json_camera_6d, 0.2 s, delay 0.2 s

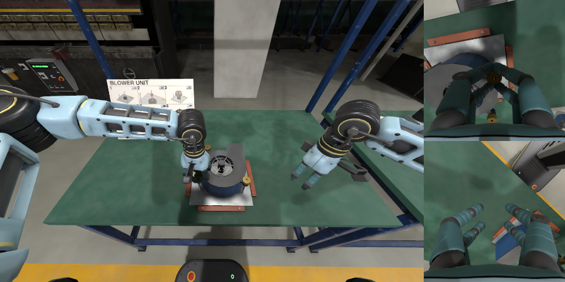R 289 113 441, 0 70 72, -80 43 -42, 35, tips 18 -26 131, 19 26 131, -19 25 131, -19 -25 131. L -49 121 492, 0 70 72, -98 -14 13, 0, tips 19 4 129, 19 -6 130, -19 -5 130, -19 5 131. Base. Head 0 46. Camera 550, 0 -70 -72
{"right": {"position": [0.289, 0.113, 0.441], "rotation": [0.599, 0.571, -0.562, -0.801, 0.431, -0.416], "gripper": 0.035, "thumb": [0.018, -0.026, 0.131], "index": [0.019, 0.026, 0.131], "middle": [-0.019, 0.025, 0.131], "ring": [-0.019, -0.025, 0.131]}, "left": {"position": [-0.049, 0.121, 0.492], "rotation": [-0.186, 0.704, -0.685, -0.982, -0.136, 0.127], "gripper": 0.000, "thumb": [0.019, 0.004, 0.129], "index": [0.019, -0.006, 0.130], "middle": [-0.019, -0.005, 0.130], "ring": [-0.019, 0.005, 0.131]}, "base": [0.000, 0.000, 0.000], "head": [0.000, 0.800]}

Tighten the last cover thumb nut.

{"right": {"position": [0.289, 0.113, 0.441], "rotation": [0.599, 0.570, -0.562, -0.801, 0.432, -0.416], "gripper": 0.035, "thumb": [0.018, -0.026, 0.131], "index": [0.019, 0.026, 0.131], "middle": [-0.019, 0.025, 0.131], "ring": [-0.019, -0.025, 0.131]}, "left": {"position": [-0.049, 0.121, 0.492], "rotation": [-0.936, 0.250, -0.247, -0.351, -0.674, 0.650], "gripper": 0.000, "thumb": [0.018, -0.022, 0.111], "index": [0.019, 0.035, 0.093], "middle": [-0.019, 0.036, 0.094], "ring": [-0.019, -0.036, 0.092]}, "base": [0.000, 0.000, 0.000], "head": [0.001, 0.800]}
